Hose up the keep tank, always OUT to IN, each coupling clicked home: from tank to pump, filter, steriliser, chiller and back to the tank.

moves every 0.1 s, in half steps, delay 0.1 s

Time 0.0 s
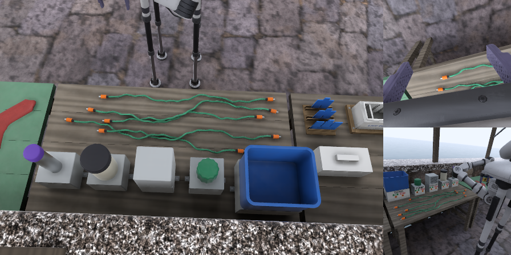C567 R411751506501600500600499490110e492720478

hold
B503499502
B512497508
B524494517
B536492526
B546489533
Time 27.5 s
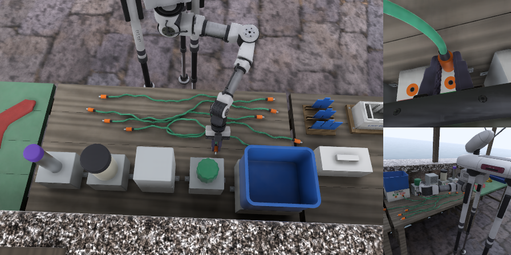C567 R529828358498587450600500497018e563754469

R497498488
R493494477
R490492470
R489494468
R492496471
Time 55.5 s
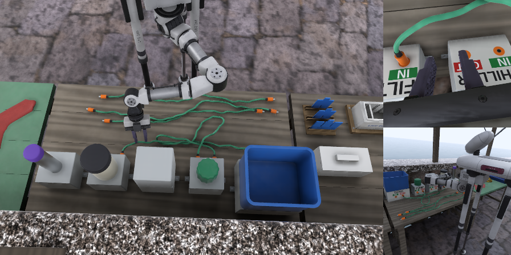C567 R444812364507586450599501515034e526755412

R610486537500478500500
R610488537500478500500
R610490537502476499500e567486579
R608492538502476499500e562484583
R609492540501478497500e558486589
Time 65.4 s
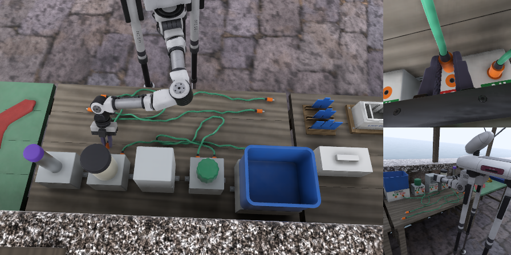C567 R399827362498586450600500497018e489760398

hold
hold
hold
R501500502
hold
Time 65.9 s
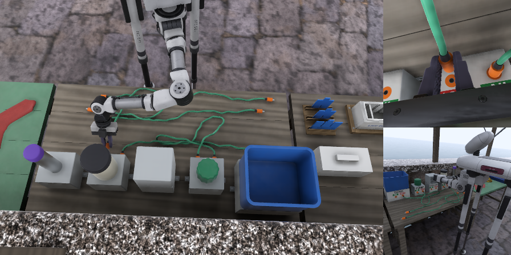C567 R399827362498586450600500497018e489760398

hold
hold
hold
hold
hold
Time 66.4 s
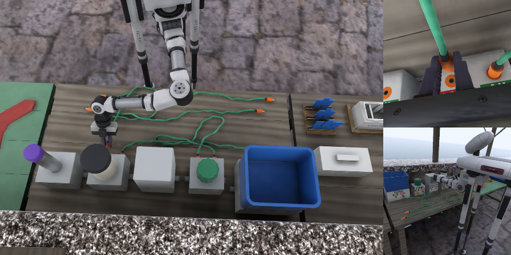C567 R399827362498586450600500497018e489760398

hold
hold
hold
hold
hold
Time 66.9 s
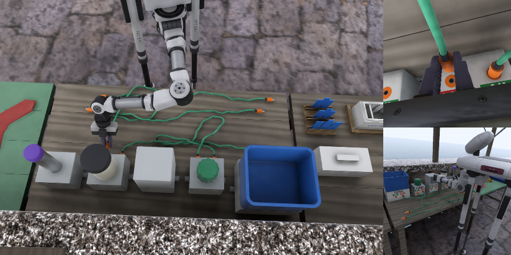C567 R399827362498586450600500497018e489760398

hold
hold
hold
R495496483
R491492467
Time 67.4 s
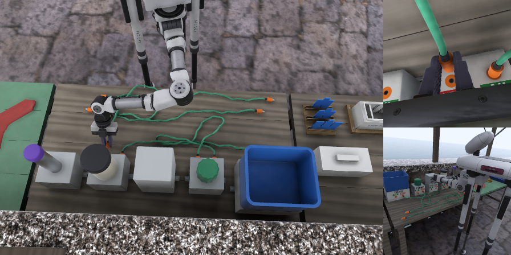C567 R399827362498586450600500497018e489760398

R492492464
R496496469
R499500477
R500500483
R500500489
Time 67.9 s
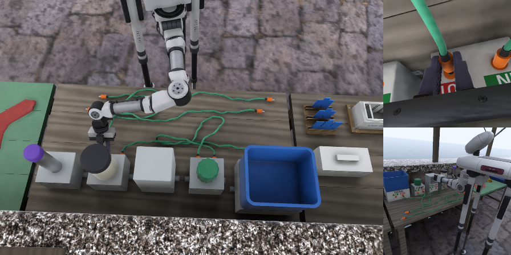C567 R398826354498587450600500497018e487760397

R501500491
R501500491
R500498489
R501500487e493492499
R501500482
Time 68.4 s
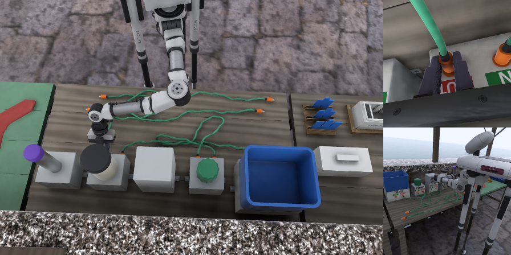C567 R397826352498587450600500496018e487761397

R502500478
R501500476
R501500470496500500500
R501500465494500500500
hold
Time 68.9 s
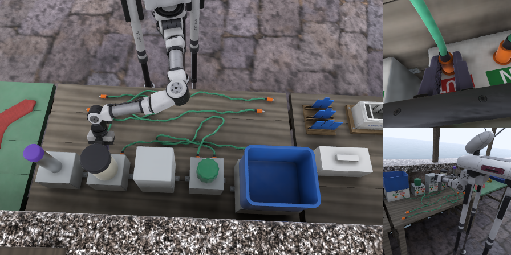C567 R397826350499587452600500496018e486760397

hold
hold
R501500480
R502500488
R501500497
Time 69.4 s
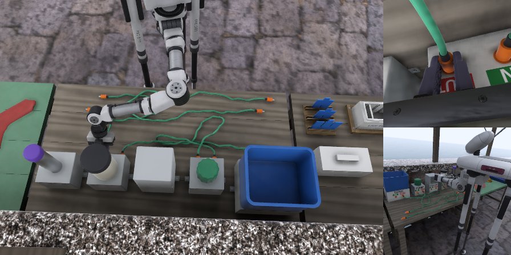C567 R397826350499587451600499496018e486760397

R502500504
hold
R502498504500500500500
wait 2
R500500500500500500500
hold
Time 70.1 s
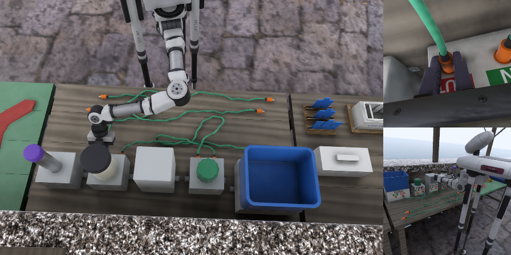C567 R397826350498586449600500496018e487761397

hold
hold
R501500502500500500516
hold
hold
hold
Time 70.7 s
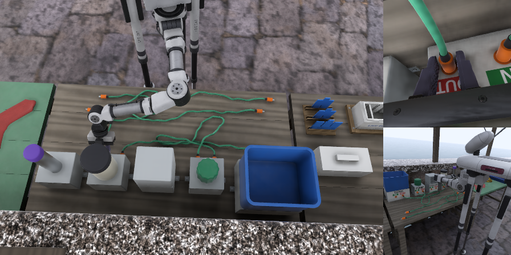C567 R397826350498586449600500496034e487761397

R500492504
R501476519
R500462532502502499500
R500456541502510499500
R500462541500520500500e525472503
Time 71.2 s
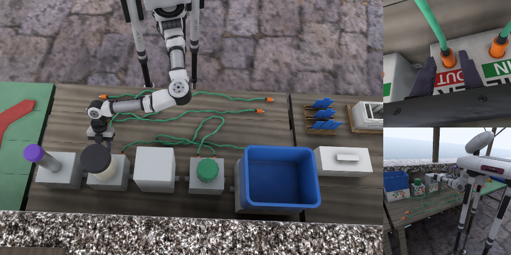C567 R397820354497586450600500495034e488759397

R498472538500530500500
R498482533500536500500
R498488533500538500500
R498492533502538499500
R498494533502538499500e534494510
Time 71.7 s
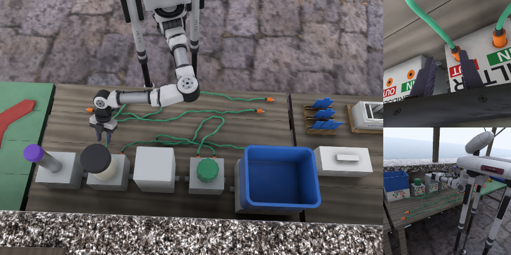C567 R397815364483586452594500466034e497754399

R498496533500538500500e532488511
R498498533500538500500
R499498535500536500500
R498498533500536500500
R499502535502538499500
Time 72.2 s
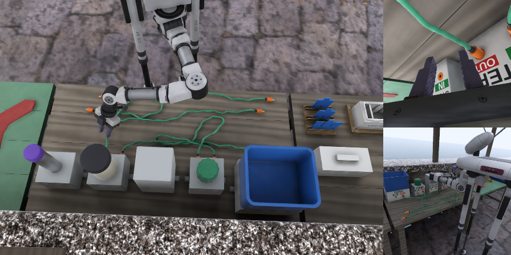C567 R397813373468586461577500436034e505753402

R499504535502538499500
R499504535500538500500e523498510
R499506535500538500500e523496510
R500508537502538499500e521496509
R500510537502538499500
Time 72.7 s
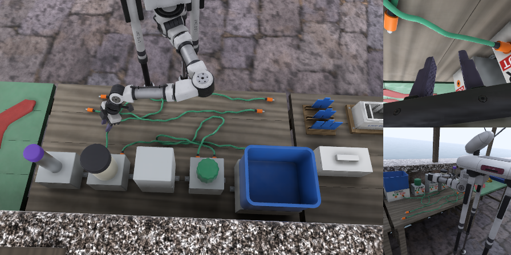C567 R397815383457586474550500414034e512753404

R499508535500538500500
R502512536500538500500
R502514536500538500500
R502516536500538500500
R502516536502538499500e505506502
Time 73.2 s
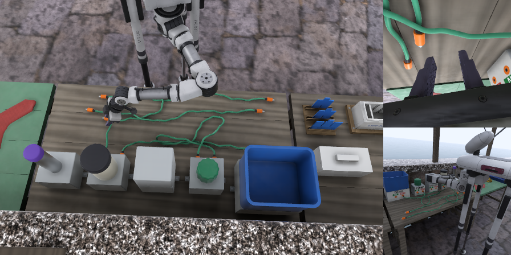C567 R397817392451586491518500402034e516755406

R504518535502538499500e505506502
R505518533500534500500
R502514525500526500500
R500510517500518500500
R501504508
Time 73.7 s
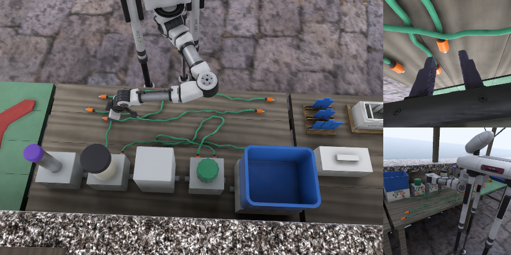C567 R398821400450586506488500401034e517758407

hold
hold
hold
R484514502501500502500
R469528504500500506500
R463536504501500508500
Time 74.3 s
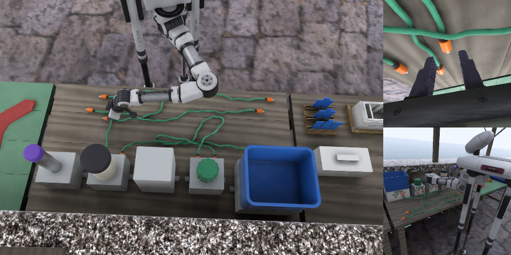C567 R397823401450586507486500401034e516759407

R469536504500500506500
R482536503e485522495
R494534502501500502500e496516500
R502530499e501514502
R506528498e503512503
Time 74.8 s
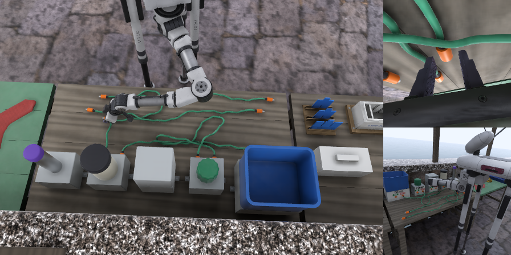C567 R391832402446584508486500401034e512767405

R504518498e501508502
hold
hold
R500502500500500500466
hold
hold
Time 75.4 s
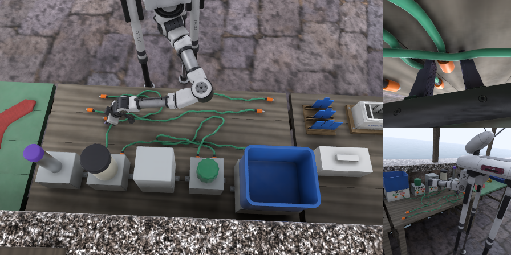C567 R391836402445583508486500401035e512769406

hold
hold
hold
hold
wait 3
R500480500
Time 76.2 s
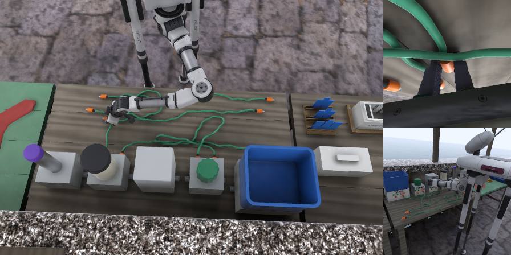C567 R391836402446584508486501401018e512769406

R499458498
R496442491500496500500
R492438480500488500500
R483448464499478498500e485462489
R477460449499470498500e475468486
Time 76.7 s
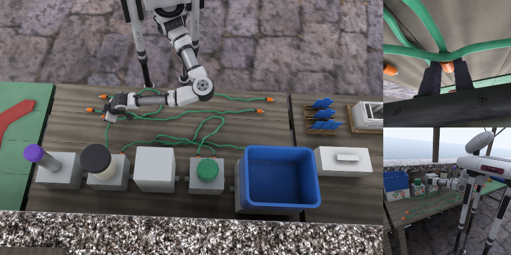C567 R391825400445584506490500400018e512764405

R475470443500464500500e473476487
R477476444500462500500e471480488
R477482449499462498500e470484484
R477484453499462498500
R476488456500462500500
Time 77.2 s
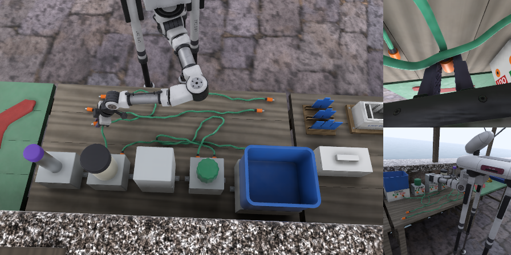C567 R384817386448585489521500402018e505757402

R478488462500462500500
R477492466500462500500e458488487
R479494470499462498500
R479498474499462498500
R478500479500462500500
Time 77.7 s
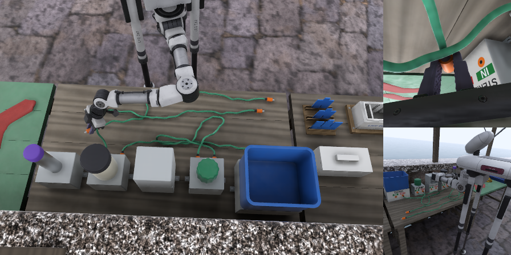C567 R378815376455585472554500416018e495755399

R479500480500462500500
R481502484500462500500e449496493
R479506487499462498500e445496492
R480508489501462497500e444500495
R481510490502462499500e445506497
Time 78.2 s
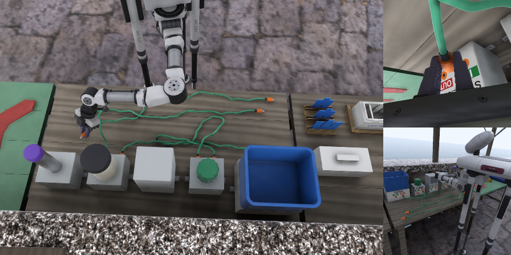C567 R373816371468585459579500439018e482755397

R480512493500462500500
R481514495500462500500
R480518498502462499500
R480522499502462499500e442514506
R481524497500464500500e445510507
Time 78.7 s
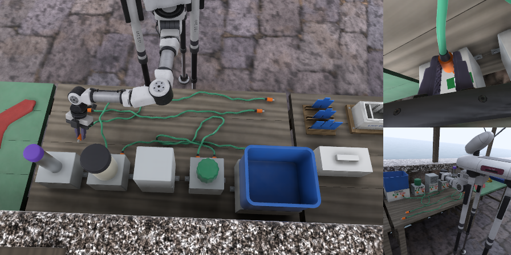C567 R368819370485586452595500470018e467758397

R484524492500468500500
R487528484502474499500
R491522471501484502500
R495520467500492500500
R500512478500498500500
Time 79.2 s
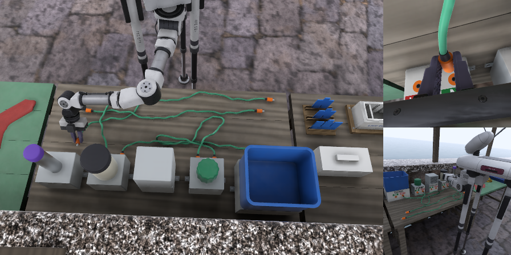C567 R364826366498587450600500496018e455762399

hold
hold
hold
R498496484
R495492467
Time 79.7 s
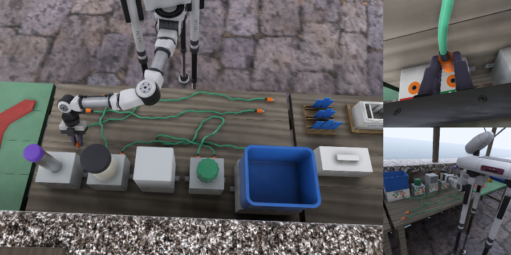C567 R364827363498587450600500496018e454763399

R496492463498500501500e492490501
R498496468
R499498477
R500500485
R500500489
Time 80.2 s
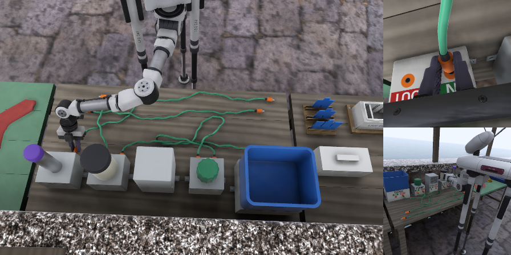C567 R363826355498586449600500496018e453762399

R501500491
R499500492
R501500491
R499500487
R500498485
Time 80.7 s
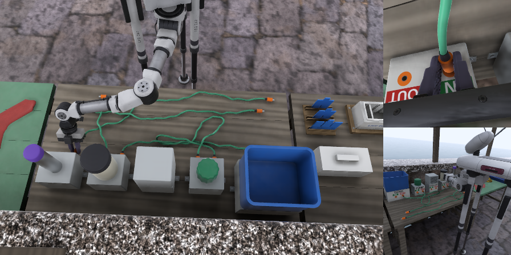C567 R363826353498586449600500496018e452762400

R501498480
R500498478
R500500474
R501500470
R499500472
